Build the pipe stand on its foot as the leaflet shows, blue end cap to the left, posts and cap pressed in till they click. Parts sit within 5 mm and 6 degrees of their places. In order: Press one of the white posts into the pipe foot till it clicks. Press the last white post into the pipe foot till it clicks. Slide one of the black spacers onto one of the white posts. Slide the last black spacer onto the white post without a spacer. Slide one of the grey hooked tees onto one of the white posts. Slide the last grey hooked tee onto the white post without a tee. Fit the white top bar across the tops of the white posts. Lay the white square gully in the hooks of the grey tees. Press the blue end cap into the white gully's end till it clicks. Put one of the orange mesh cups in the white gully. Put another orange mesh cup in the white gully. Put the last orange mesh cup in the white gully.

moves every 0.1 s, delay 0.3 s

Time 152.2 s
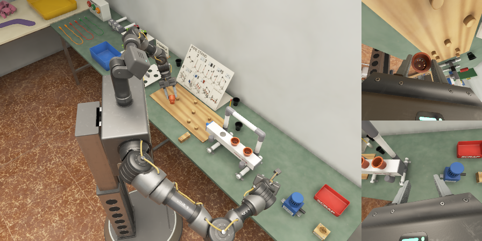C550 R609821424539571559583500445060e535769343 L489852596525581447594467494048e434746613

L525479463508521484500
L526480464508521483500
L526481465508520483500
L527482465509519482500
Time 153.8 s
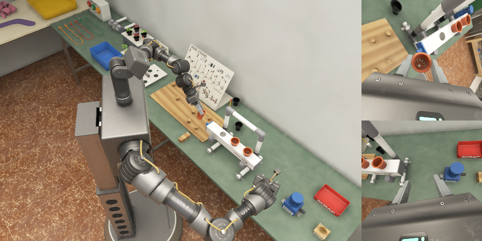C550 R609821424539571559583499445060e535769343 L536822535550578464488465407048e460764608

L542496458512509491500
L532503468507506495500
L522510478
L511513491501500499500
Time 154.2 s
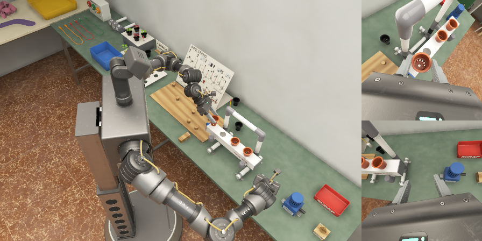C550 R609821424539571559583499445060e535769343 L553817517561574473467492406048e486774593

L503512498
L499508501
hold
hold
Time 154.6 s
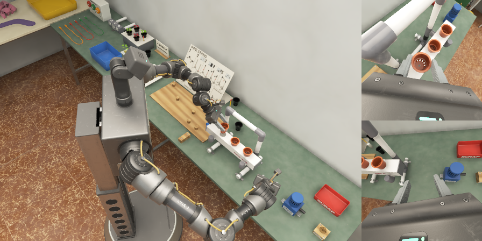C550 R609821424539571559583500445060e535769343 L564820507563573474462500408048e496779583

hold
hold
L499505500
L498510500500499500500
